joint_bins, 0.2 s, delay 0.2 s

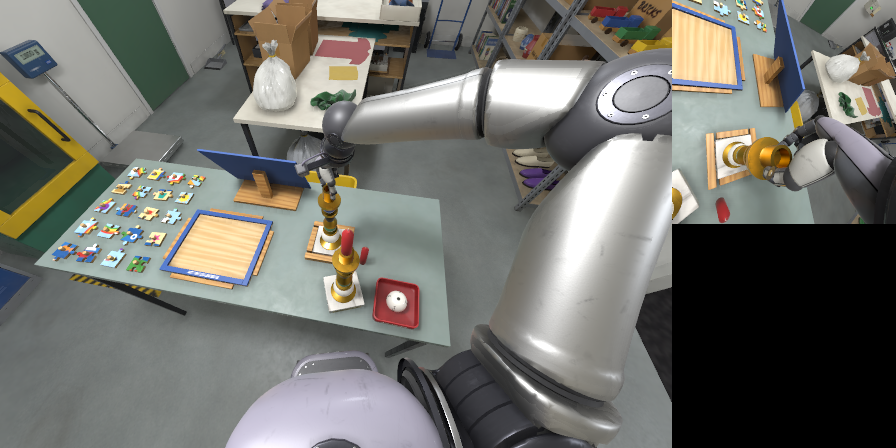R joints 137 22 43 102 -63 -46 40, 491 -24 260, -27 -9 -96, 90 33 -28, 17, tips 11 19 104, 13 59 105, 6 38 53, -9 36 47. Torso joints 820. Base. Head -5 57. Camera 122 -8 680, 55 -5 -84, -9 -100 0

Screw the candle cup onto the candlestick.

132 106 119 118 153 109 195 5 128 128 128 128 128 128 128 128 128 128 128 128 128 128 128 128 128 128
